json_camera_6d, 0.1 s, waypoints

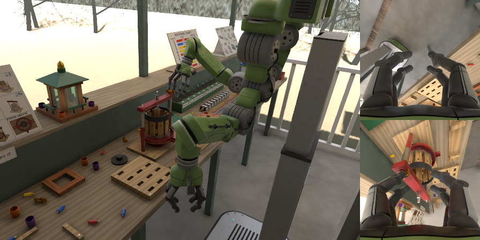R -23 -166 1399, -38 91 17, 61 38 -69, 51, tips 19 -36 147, 18 31 147, -18 31 147, -18 -32 146. L 14 255 778, -4 89 45, -100 0 -10, 32, tips 18 24 146, 18 -24 146, -18 -24 146, -18 24 146. Base. Camera 785, 5 -90 -44
{"right": {"position": [-0.023, -0.166, 1.399], "rotation": [0.695, 0.155, 0.702, 0.613, 0.382, -0.691], "gripper": 0.051, "thumb": [0.019, -0.036, 0.147], "index": [0.018, 0.031, 0.147], "middle": [-0.018, 0.031, 0.147], "ring": [-0.018, -0.032, 0.146]}, "left": {"position": [0.014, 0.255, 0.778], "rotation": [0.090, 0.449, -0.889, -0.995, 0.004, -0.099], "gripper": 0.032, "thumb": [0.018, 0.024, 0.146], "index": [0.018, -0.024, 0.146], "middle": [-0.018, -0.024, 0.146], "ring": [-0.018, 0.024, 0.146]}, "base": [0.000, 0.000, 0.000]}

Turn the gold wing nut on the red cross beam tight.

{"right": {"position": [-0.053, -0.156, 1.379], "rotation": [0.705, 0.148, 0.694, 0.609, 0.375, -0.699], "gripper": 0.045, "thumb": [0.018, -0.029, 0.146], "index": [0.018, 0.031, 0.147], "middle": [-0.018, 0.031, 0.147], "ring": [-0.018, -0.032, 0.146]}, "left": {"position": [0.013, 0.255, 0.778], "rotation": [0.090, 0.449, -0.889, -0.995, 0.004, -0.099], "gripper": 0.032, "thumb": [0.018, 0.024, 0.146], "index": [0.018, -0.024, 0.147], "middle": [-0.018, -0.023, 0.146], "ring": [-0.018, 0.023, 0.146]}, "base": [0.000, -0.001, 0.000]}
